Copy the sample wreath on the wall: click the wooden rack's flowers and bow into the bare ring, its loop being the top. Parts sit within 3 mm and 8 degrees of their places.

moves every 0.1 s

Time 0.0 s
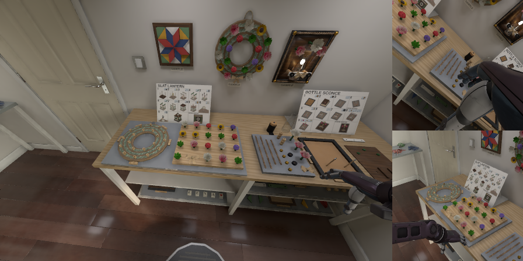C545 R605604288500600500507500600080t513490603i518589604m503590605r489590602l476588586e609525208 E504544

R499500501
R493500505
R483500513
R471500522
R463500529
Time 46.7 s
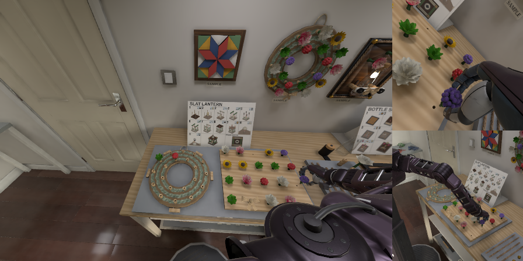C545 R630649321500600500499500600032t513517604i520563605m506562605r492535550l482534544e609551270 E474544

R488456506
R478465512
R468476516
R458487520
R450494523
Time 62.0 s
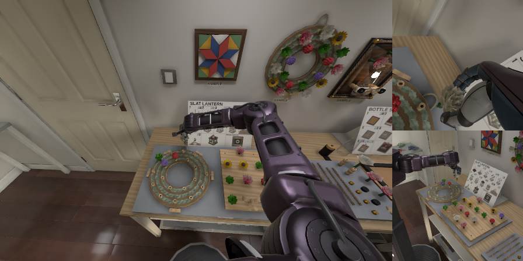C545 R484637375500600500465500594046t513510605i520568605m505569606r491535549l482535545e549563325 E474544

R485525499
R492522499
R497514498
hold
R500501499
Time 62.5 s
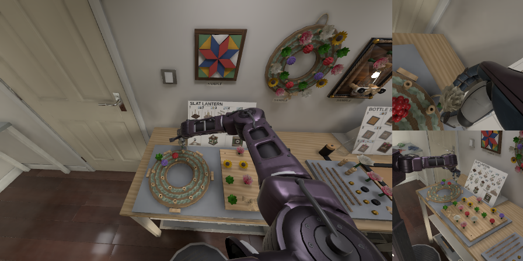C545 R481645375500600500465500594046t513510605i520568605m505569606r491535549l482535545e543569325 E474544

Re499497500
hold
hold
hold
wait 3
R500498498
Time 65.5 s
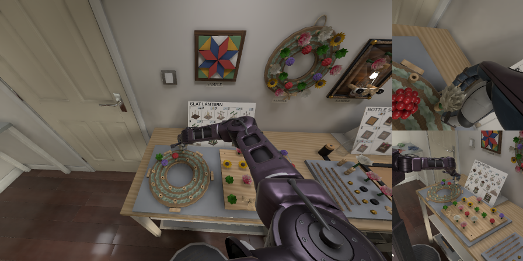C544 R480656376499600501465499593044t512510604i521567605m505568605r491536547l481535543e539577325 E474544

R501512500
hold
hold
R500503499
R500495499
R500494500e502492502
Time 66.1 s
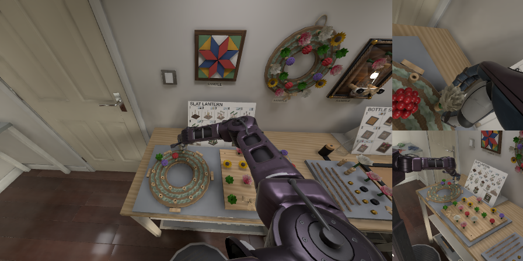C545 R480655375499600500465500594044t512510604i521566605m505568605r491536547l481535543e540576325 E474544

hold
hold
hold
hold
hold
R500500499t502527494i498488498m500488497
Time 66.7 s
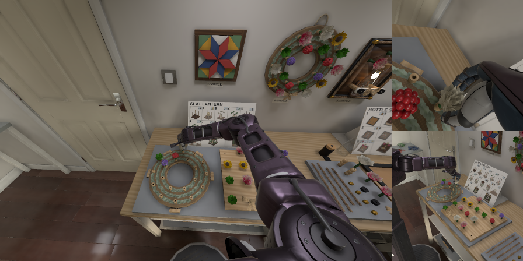C545 R480654374500600500464500593044t512510604i521566605m505567605r491536547l481535543e540575324 E474544

R500502499t501512499i499495500m500494499
Rt500499500i500501500m500501500
R499499498t500497500i500502500m500502500
R499494498t500496500i500504500m500504500
R500489498t500492500i500509500m500509500r500500501l500499502
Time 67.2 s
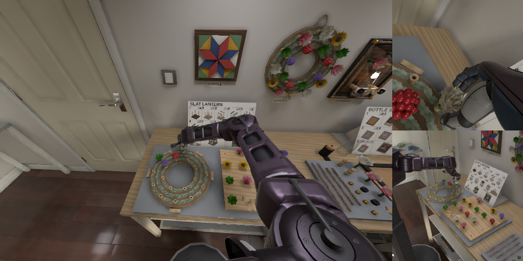C545 R480655374500600500465500593049t512508604i521568605m505569605r491536547l481535543e540575324 E474544

R502481497t500494500i499507500m500507500r500498505l501499504
R507476495500501499500t500498500m500503500r500499504l500500503
R517476492500504498500l500500502
R529481487500506498500r500498503l500500501
R541488482500508497500r500498503l501500501e537489495
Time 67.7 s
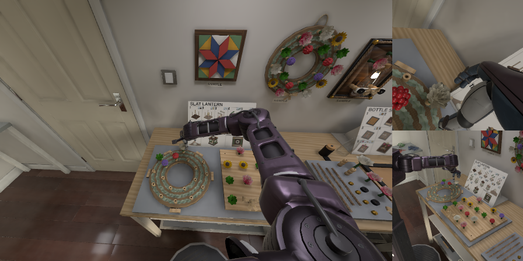C545 R485646373501600500467500595061t512502605i520576605m505576605r491535551l481534547e548569325 E474544

R549495479500509497500r500500504l501500501e542491491
R553499477500511496500r500500502l500500501e542494488
R555500476500511496500r500501501l500500501e543495485
R555500476500511496500l500500501e541495483
R556500477500511496500
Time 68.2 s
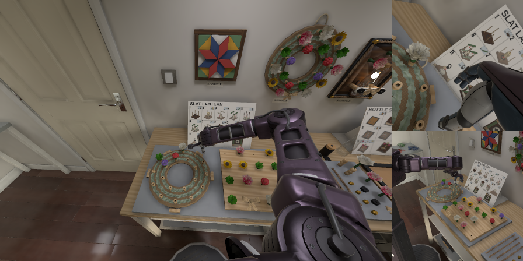C545 R511643362507600500485501599060t512502605i520576605m505576605r491534555l482534548e568565319 E474544

R555501477500511496500
R554501477500511496500l500500501
R549500479500510497500
R543501481500508497500
R535508484500507497500l501499500
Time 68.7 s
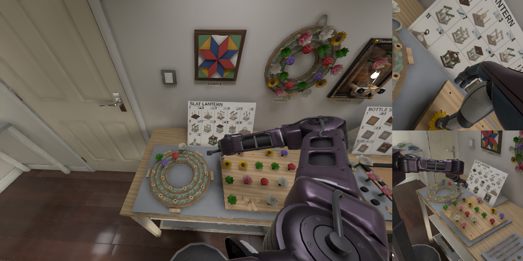C545 R536644352512599499502500600060t512502605i520576605m505576605r491534555l481534549e585564308 E474544

R527515488500505498500
R517518493500504498500l501499500
R509517496l500500501
hold
R499504499
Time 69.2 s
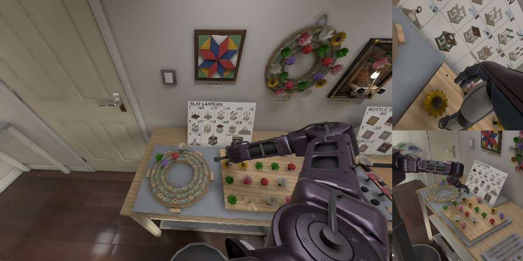C545 R544651349514599499507500600060t512502605i520576605m505576605r492534555l482533550e587566305 E474544

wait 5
R499500500
hold
R499500500
hold
hold
R499513499
R499525499t501504500i500496500m500495500e489509508
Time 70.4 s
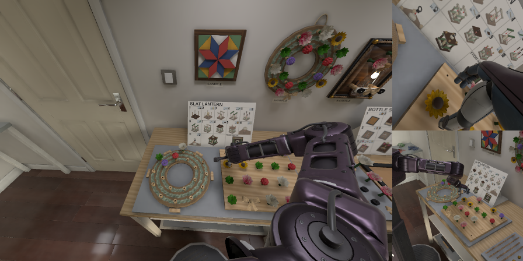C545 R544652349514599499507500600060t512502605i520576605m505576605r492534555l482533550e587567306 E474544

R499528499
R499520500t500504500i500496500m500495500
R500511499i500499500m500499500
Rt500507500i500497500m500497499r500500498l500500498
Rt500502500i500499500m500499500r500499500l501500500
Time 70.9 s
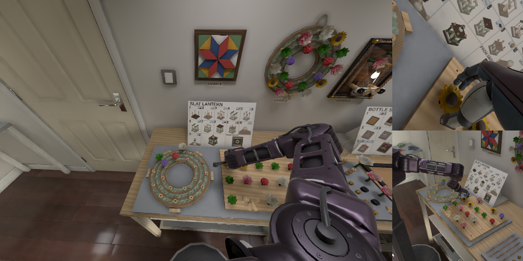C545 R544661349514599499507500600050t512508605i520571605m505570605r492534555l482533550e583571308 E474544

Rt500505500i500497500m500496500r500500499l501500499
Rt500505500i500497500r500500498l500500498
Rt500506500i500496500m500495500l500500498
Rt500507499m500496499r500500498l500500498
Rr500500498l501500498
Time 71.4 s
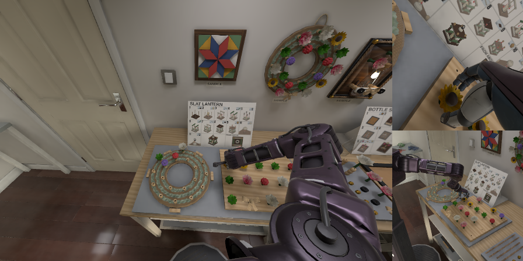C545 R544661349514599499507500600047t512509605i520569606m505569606r492534552l482533547e583571308 E474544

Rm500496499r500500498
Rt501507500r500501498l500501498
hold
R499493499
R499482499
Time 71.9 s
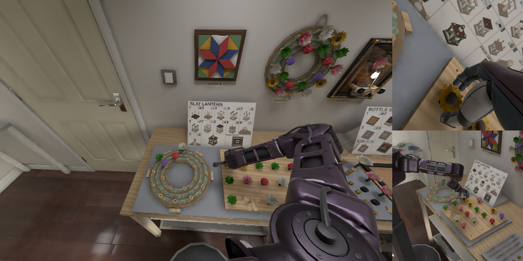C545 R544660349514599499507500600047t513509605i520569606m505569605r492535550l482534545e583570308 E474544

R499470500r500501499
R499462500
R497458502
R493458505
R485464512
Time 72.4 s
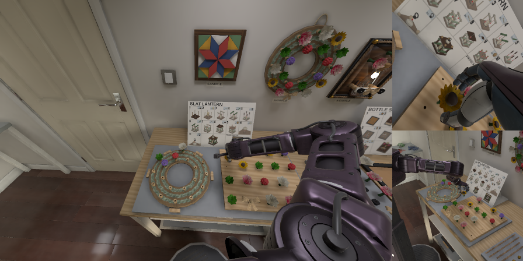C545 R544645350514599499507500600047t513509605i520569606m505569605r492535549l482534545e589564305 E474544

R477474519500500500500e488490513
R467485524
R459493528
R452498527
R447499525
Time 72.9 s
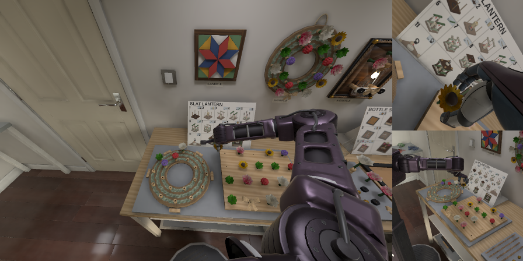C545 R530636360514599499507500600047t513509605i520569606m505569605r492535549l482534545e576562315 E474544

R447499519
R450499514501501500500e455504520
R454503509e457504516
R460508506t499507500
R467515503
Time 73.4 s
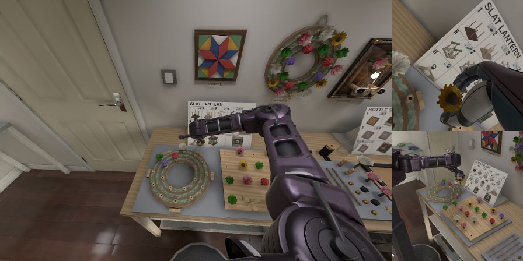C545 R505638368514599499508500600047t513509605i520569606m505569605r492535549l482534545e555565324 E474544

R476522501
R485524500
R493521499
R498514498
R499507498
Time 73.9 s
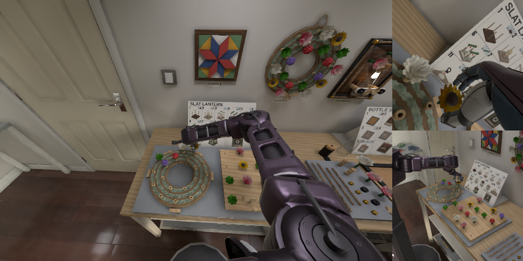C545 R498647369514599499508500600047t512509605i520569606m505569605r492535549l482534545e547571324 E474544

hold
hold
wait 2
Rt501507499
R501498499
hold
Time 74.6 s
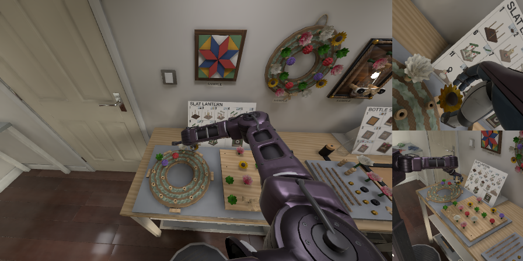C545 R498648369514599499508500600047t512509605i520569606m505569605r492535549l482534545e547572324 E474544

hold
R499499498
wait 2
R499508498
R499515498
R500517498
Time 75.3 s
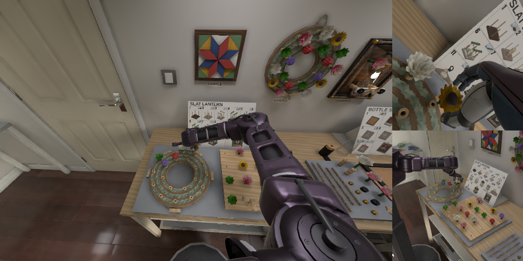C545 R498651369514599499508500600047t513509604i520569606m505569605r492535549l482534545e546573324 E474544

R500513499e494505500
R500510499
R499508499
R500505499
hold
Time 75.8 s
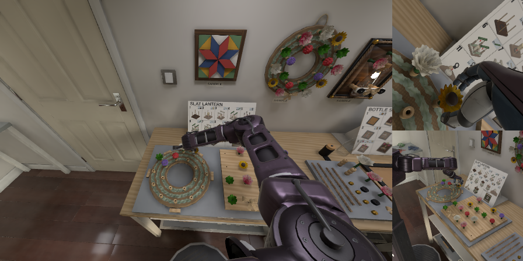C545 R498656369514599499508500600047t513509604i520569606m505569605r492535549l482534545e544575324 E474544

hold
hold
R500501499t501513499i499493500m500493499
R501503499t502523496i499489498m500488497
R501504499t502528494i498486498m500486497r500500499l500501499
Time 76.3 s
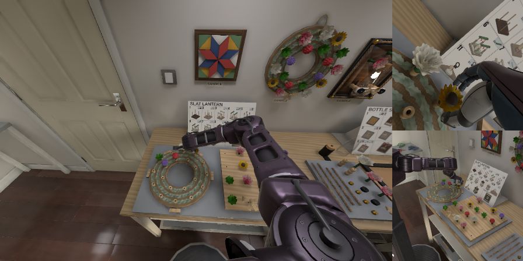C545 R499656369514599499508500600045t513510604i520568606m505568605r492535549l482534545e544576324 E474544

R500505499t502529494i498485498m500485497
R500506499r500501498l500501499
R500509499t502529493i499486498l500500499
R500511499
R500513499
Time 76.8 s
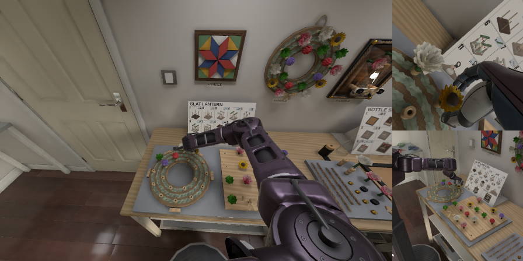C544 R499658370514599500508499600044t512510604i520567605m505567605r492536547l482535543e543577325 E474544

hold
hold
hold
R500502499
R500495499
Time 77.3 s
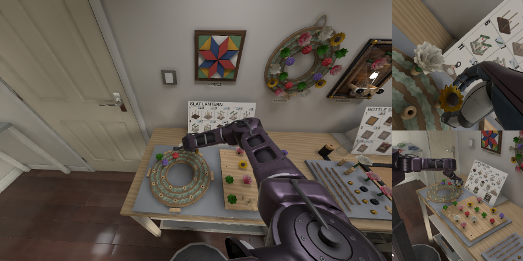C545 R499658370514599500508499600044t512510604i520567605m505567605r492536547l482535543e543577324 E474544

R500494499
hold
hold
hold
hold
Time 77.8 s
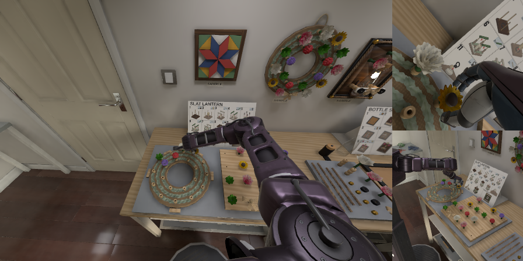C545 R499657369514599499508499600044t513510604i520567605m505567605r492536547l482535543e544577324 E474544

Rt501528494i499487498
R500500499t500514499i499494500m500493499
R500502499t500499500i500501500m500501500
Rt500498500i500503500m500502500
R499499499t500496500i500504500m500504500
R499495498t500492500i500509500m500509500r500499502l500500501
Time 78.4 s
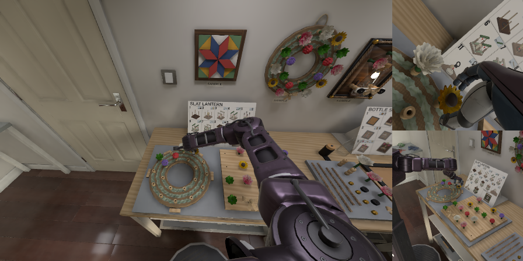C545 R499657369514599499508500600050t513506605i520570605m505569605r492536547l482535543e544577324 E474544

R499489498t500494500i500506500m500507500r500498503l501498503
R500480499t500498500r500498506l501498504
R503473499t500501500l500499502e510483503
R513471499500499501500l500500501e521480501
R525473499500498501500t500501500r500500502l500500501e533480497
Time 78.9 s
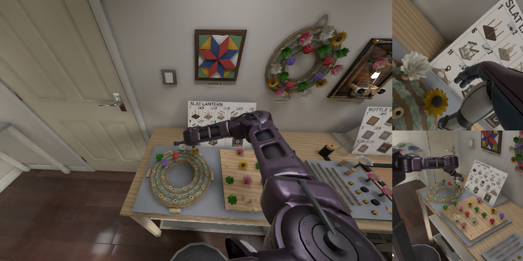C545 R502647369513599499507500600061t513502605i520576605m505576605r492534553l482533547e549571324 E474544

R539481500499497502500t500501500e543484492
R549491500499496503500r500500502l500500501e548488487
R555498500500496503500l500500501
R558499501500496503500l500500501
R560499501500495503500l500500501
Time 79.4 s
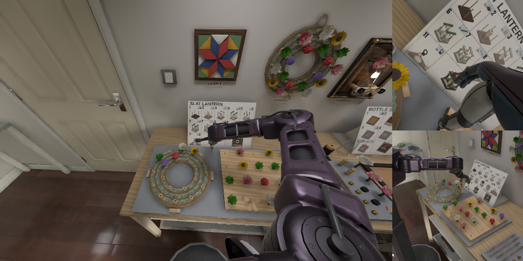C545 R525643370509600499501500600061t513503605i520576605m505576605r492534555l482533548e570565318 E474544

R561499501500495504500l501500502
R561499500500495504500
R560499500500496503500
R558500501500496503500e529492474
R555500501500496503500e523492478
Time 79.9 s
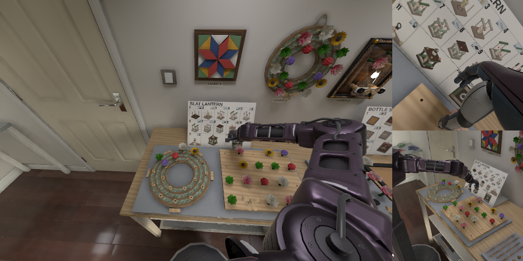C545 R554644371503600500493500600061t513503605i520576605m505576605r492534556l483533550e589563304 E474544

R546503501500497503500
R536506500500497502500
R523511500
R512512500
R504509500
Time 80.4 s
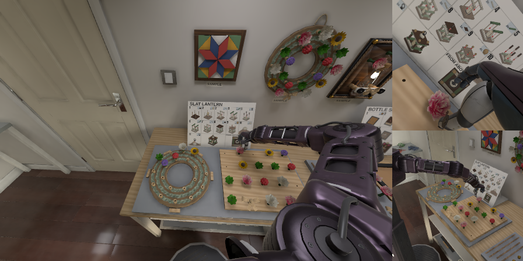C545 R567648371500600500490500599061t513503605i520576605m505576605r492534556l483533550e593562300 E474544

hold
hold
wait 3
R498500499
R498500500
hold
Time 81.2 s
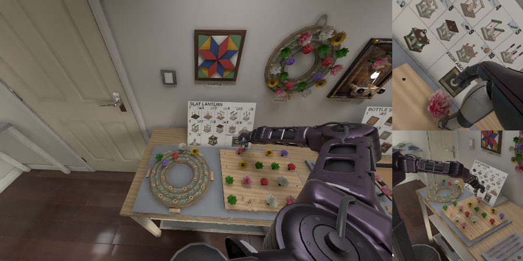C545 R567649371500600500490500599061t513503605i520576605m505576605r492534556l483533550e593563300 E474544

hold
R499499499
hold
R499501499
R499513499
R499525499t500504500i500496500m500495500
R499528499
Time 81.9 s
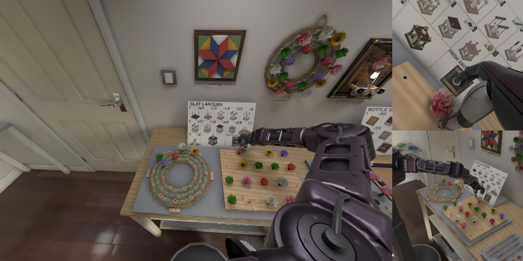C545 R567653371500600500490500599059t513503605i520575605m505575606r492534556l483533550e591565302 E474544

R499520499t500504500i500495500m500495500
R499510499i500499500m500499500
Rt500507500i499497500m500497499r500500498l500500498
Rt500501500i500499500m500498500r499500500l499500500
Rt500505500i500496500m500496500r500500499l500500499
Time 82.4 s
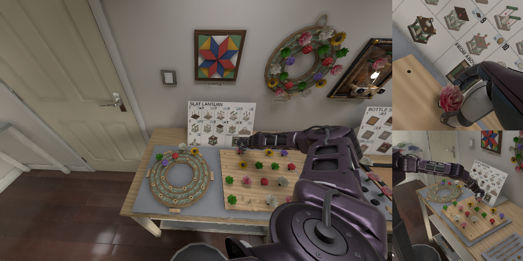C545 R567658371500600500490500599048t513509605i520570605m505570605r492534555l482533549e589568304 E474544

Rt500505500r500500497l500500498
Rt500507499i500496499m500496499r500500497
Rm500496499
Ri500497500r500500498l501500498
Rr500500498
hold
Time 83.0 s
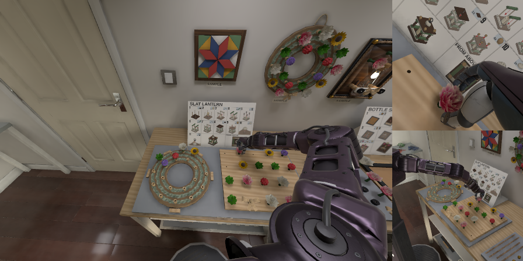C545 R567658371500600500490500599046t513509604i520569605m505568605r492534551l483533546e589568304 E474544

hold
R499488499r500501499l500501499
R499475499
R499462499
R498457499
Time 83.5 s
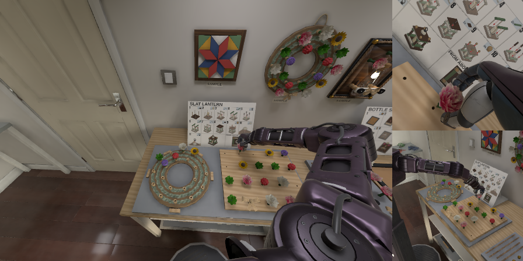C545 R567649371500600500490500599046t513509604i520568605m505568605r492534550l482534545e592564301 E474544

R492456499
R483459499
R470470499
R460481499
R448491500t501507500i499497500r500501499e483498521
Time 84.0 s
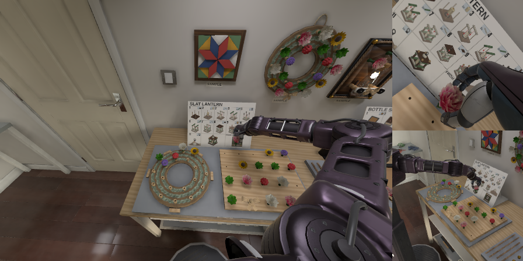C545 R555634371500600500490500599046t513509604i520568605m505568605r492534550l482534545e594559299 E474544

R442497500e477499525
R438499500e471501529
R437500499e469502528
R436499499e464503529
R436499499e462503527
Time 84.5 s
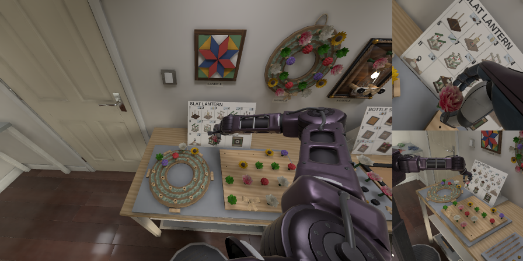C545 R526633371501600500490500599046t513509604i520569605m505568605r492535549l482534545e581560312 E474544

R436499499e458503526
R436500499e453504525
R437500499501501501500e452503522
R436500499
R437499499
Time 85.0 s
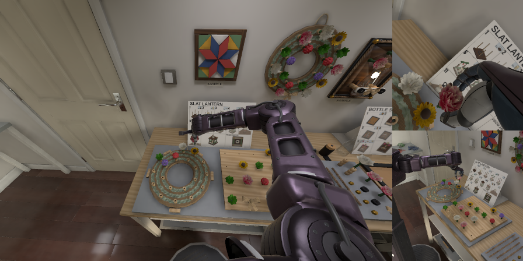C545 R496633371500600500491500600046t513509604i520569605m505568605r492535549l482534545e559561323 E474544

R438499499500500500500
R440499499
R445499499
R452504498e454506501
R459509498
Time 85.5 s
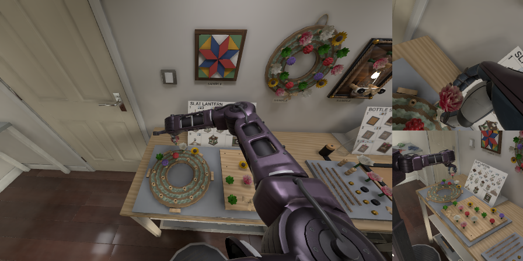C545 R470635371500600500491500600046t513509604i520569605m505568605r492535549l482534545e535565327 E474544

R469518499
R478524499
R488525499
R494520499
R499511499t499507500
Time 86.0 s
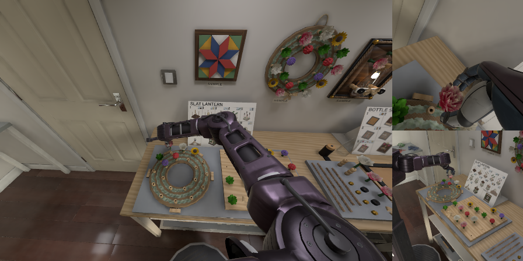C545 R463645371500600500491500600046t513509604i520569605m505568605r492535549l482534545e523572324 E474544

hold
hold
hold
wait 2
R501499498
hold
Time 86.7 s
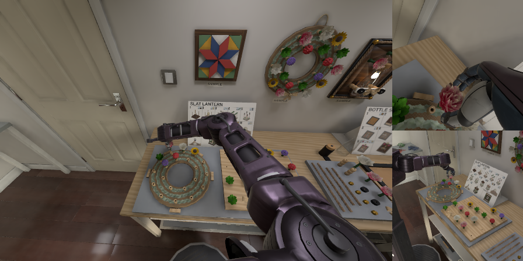C545 R463645371500600500491500600046t512509605i520568605m505568605r492535549l482534545e523573324 E474544

hold
hold
R499508498
R499515498
R499517497
R499513499
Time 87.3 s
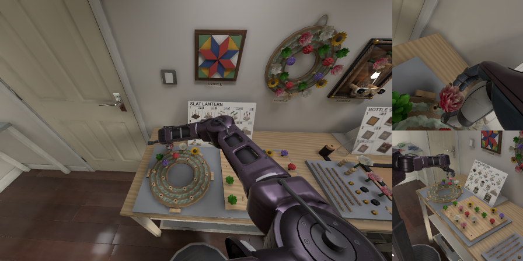C545 R463650371500600500491500600046t512509605i520568605m505568605r492535549l482534545e522576323 E474544

R499510498t501507500
R500508499
hold
R500502499
hold
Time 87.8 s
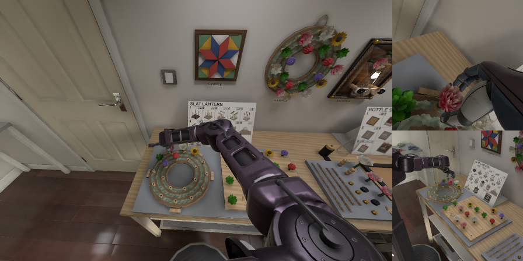C545 R463653371500600500491500600046t513509605i520568605m505568605r492535549l482534545e521578322 E474544

hold
hold
R500501499t501514498i500493499m500493499e496498501
R500503499t502523496i499489499m500489498
R500504499t502528494i499487498m500486497l500501499
R500505499t502528493i499485497m499485496r499501499
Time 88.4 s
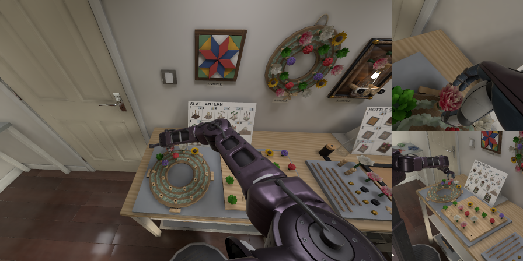C545 R463655371500600500491500600044t513511605i520568605m505568605r492535549l482535544e520578322 E474544

R500506499t502528493r499501498l500501499
R499509499l500500499
R499512499i499486498m500486497
R499513498
R500513498
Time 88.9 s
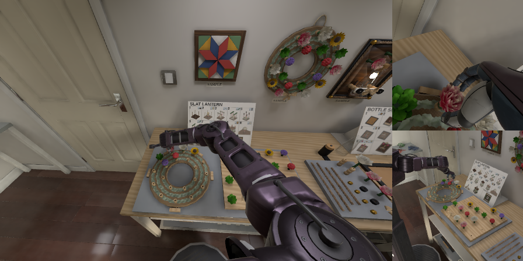C544 R462656372499600501491499600044t512510604i520567605m504567604r491536547l482535543e518579323 E474544

R500512499499500499500
hold
hold
R499503498
R499495498
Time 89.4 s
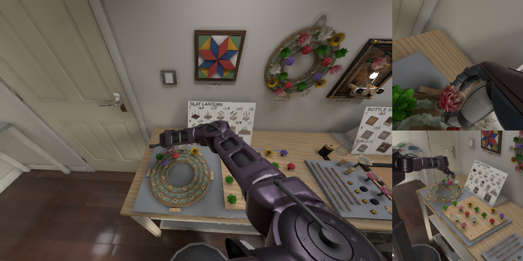C544 R463655372499600500491499600044t512510604i520567605m505567605r491536547l482535543e519579323 E474544

R499494499
hold
hold
hold
hold
